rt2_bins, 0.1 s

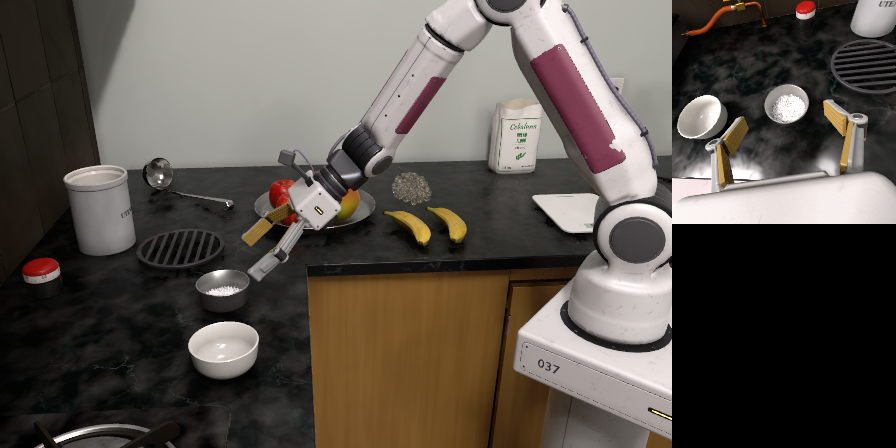R 322 -534 92, 61 -45 -65, -59 -80 0, 125. Camera 942 208 582, -69 -60 -41, -66 75 0

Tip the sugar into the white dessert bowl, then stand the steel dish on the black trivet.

0 129 128 127 128 128 128 34
